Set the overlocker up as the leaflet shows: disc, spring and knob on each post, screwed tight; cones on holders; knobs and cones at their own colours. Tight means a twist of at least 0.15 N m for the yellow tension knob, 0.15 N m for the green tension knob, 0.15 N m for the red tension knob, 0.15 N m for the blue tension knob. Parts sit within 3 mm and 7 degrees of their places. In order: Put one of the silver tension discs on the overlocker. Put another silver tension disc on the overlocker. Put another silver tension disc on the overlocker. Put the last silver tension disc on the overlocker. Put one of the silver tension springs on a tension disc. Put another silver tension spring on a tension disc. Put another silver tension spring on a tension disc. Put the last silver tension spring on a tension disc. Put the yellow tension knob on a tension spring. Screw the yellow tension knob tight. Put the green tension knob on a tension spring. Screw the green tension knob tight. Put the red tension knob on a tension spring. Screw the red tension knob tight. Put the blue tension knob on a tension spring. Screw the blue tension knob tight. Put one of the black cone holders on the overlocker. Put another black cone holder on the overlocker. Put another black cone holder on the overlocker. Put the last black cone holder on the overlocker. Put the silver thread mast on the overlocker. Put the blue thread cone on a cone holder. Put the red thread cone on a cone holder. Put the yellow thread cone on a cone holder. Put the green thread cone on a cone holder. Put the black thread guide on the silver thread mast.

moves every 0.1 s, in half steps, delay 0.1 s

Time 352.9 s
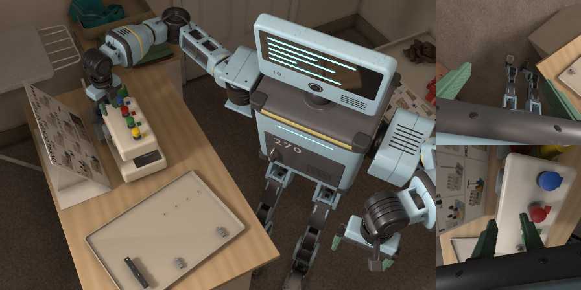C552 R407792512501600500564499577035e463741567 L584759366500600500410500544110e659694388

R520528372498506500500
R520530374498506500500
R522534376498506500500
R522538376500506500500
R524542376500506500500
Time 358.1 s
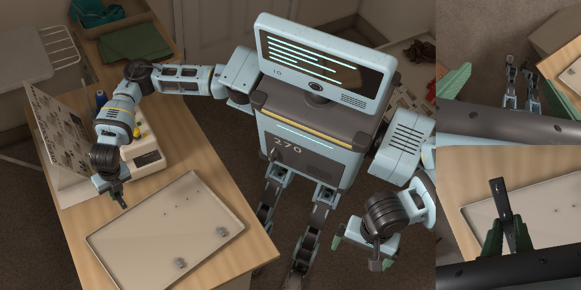C552 R416819450500600500582500557018e436758521 L584759366499600500410499544110e659694388

R462456617500506500500
R462456617
R460454617502504500500
R460454617502506500500
R462456617e542478565
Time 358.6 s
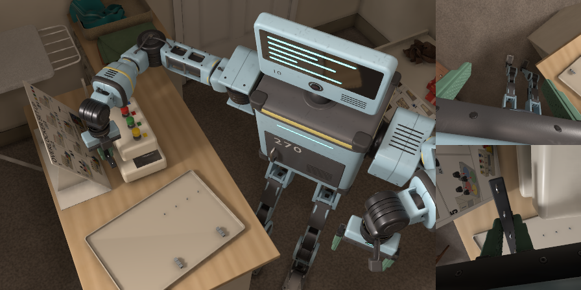C552 R404806484500600500585500553018e447746549 L584759366499600500410499544110e659694388

R462456617500504500500
R460456617500506500500
R462456617
R462456617502504500500
R462456619502506500500
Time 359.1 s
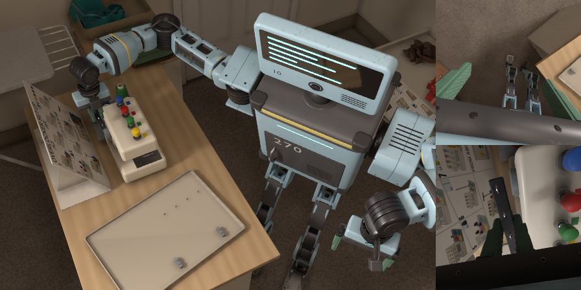C552 R395795513500600499587500550018e455742560 L584759366499600500410499544110e659694388

R460456617e515496515
R460456619500504500500e509500507
R460458617500504500500
R462464615502504502500
R465472605502504502500
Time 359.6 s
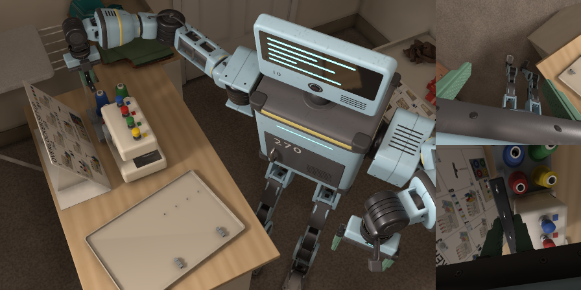C552 R384783545501600499589500546018e459740563 L584759366499600500410499544110e659694388

R473490582
R482506553
R488508527
hold
hold
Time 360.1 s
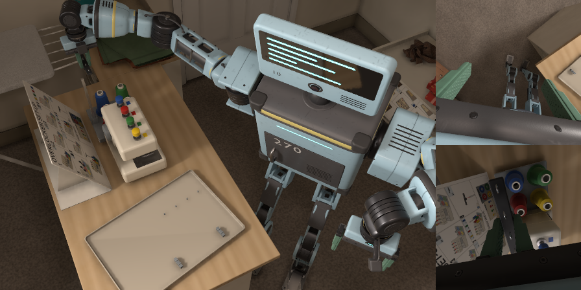C552 R379781561500600499589500545018e455740559 L584759366499600500410499544110e659694388

hold
R493508480
R487514463
R487516459
R490514467
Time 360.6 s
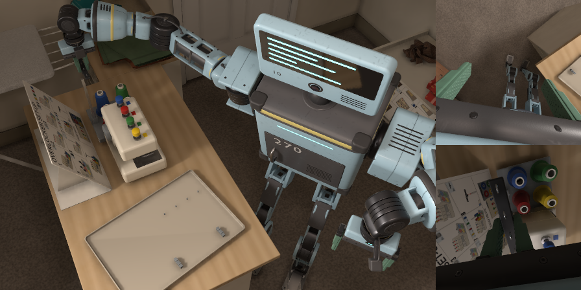C552 R377784555500600500589500545018e454741557 L584759366500600500410500544110e659694388

R493512478
R495510488
hold
R500502498
R500504500
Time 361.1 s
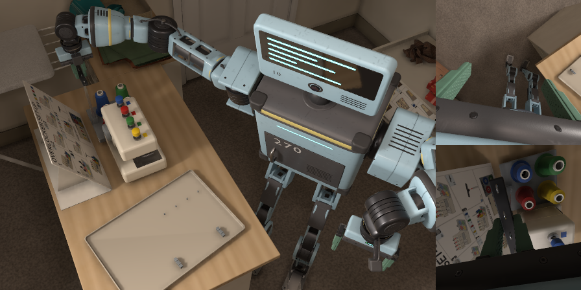C552 R376786552500600500589500545018e453741556 L584759366499600500410500544110e659694388

R500508500
R500510500
R500510500
hold
hold
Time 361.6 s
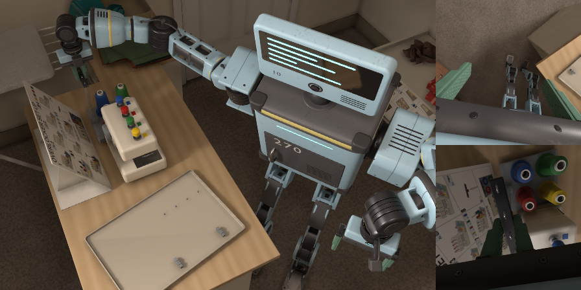C552 R376788552500600500589500545018e453742556 L584759366499600500410500544110e659694388

hold
R500506500
R500514500
R500514500
R500510500
hold
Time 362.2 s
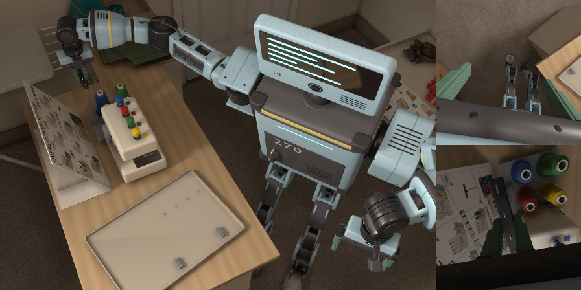C552 R376790552500600500589500545018e453742557 L584759366499600500410500544110e659694388

R500502500
hold
hold
R500502500500500500514
R500502500500500500511
hold
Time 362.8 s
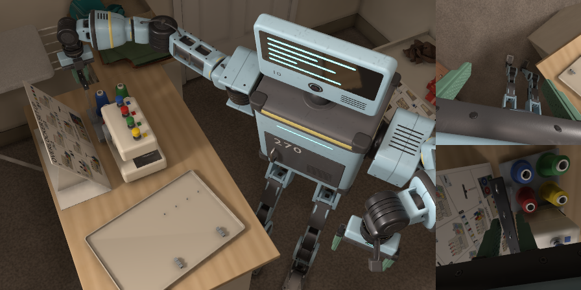C552 R376791552500600500589500545031e453742557 L584759366499600500410500544110e659694388

hold
hold
hold
R500470500
R502440498
R511424485
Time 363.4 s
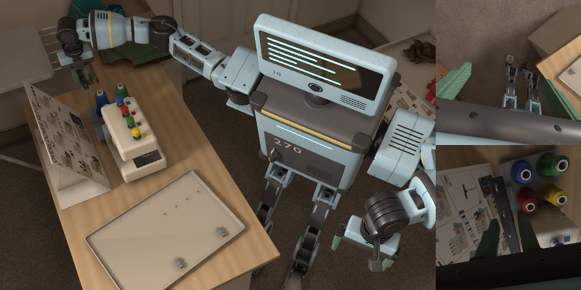C552 R376789552500600500589500545029e453742557 L584759366500600500410500544110e659694388

R522420466
R540428441
R557444418e526464524
R564460406e530448522
R562470408e527444512
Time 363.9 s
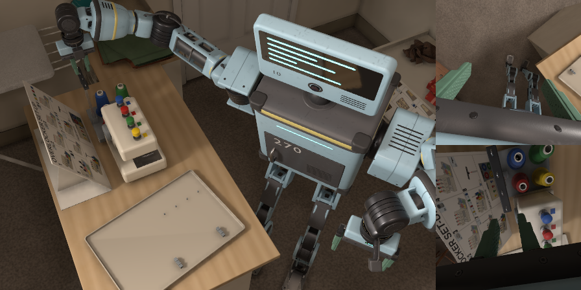C552 R384770540499600500589501545029e456737559 L584759366500600500410500544110e659694388

R549482423e518454503
R534488446e512466499
R518494471e506482500
hold
hold
